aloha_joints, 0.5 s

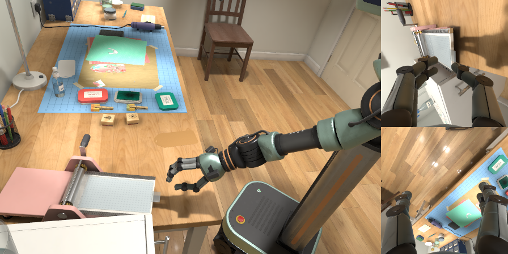R joints 53 0 55 0 -108 -90, 656 -237 1162, 0 0 -100, 0 100 0, 126, tips 0 -75 146, 12 74 147, -12 74 147. L joints -32 29 77 -64 -26 106, 305 567 873, 63 53 -57, -57 -20 -80, 26, tips 0 22 146, 12 -21 147, -12 -21 147. Torso joints 945. Camera 52 1000 1508, 36 -67 -65, -81 -57 13
[-0.561, 0.510, 1.347, -1.110, -0.446, 1.849, 0.20, 0.000, 0.022, 0.146, 0.012, -0.021, 0.147, -0.012, -0.021, 0.147, 0.933, 0.000, 0.957, -0.001, -1.890, -1.571, 1.00, 0.000, -0.075, 0.146, 0.012, 0.074, 0.147, -0.012, 0.074, 0.147, 0.945]

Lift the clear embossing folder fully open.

[-0.502, 0.447, 1.280, -1.055, -0.554, 2.048, 0.20, 0.000, 0.022, 0.146, 0.012, -0.021, 0.147, -0.012, -0.021, 0.147, 0.933, 0.000, 0.958, -0.001, -1.891, -1.571, 1.00, 0.000, -0.075, 0.146, 0.012, 0.074, 0.147, -0.012, 0.074, 0.147, 0.945]
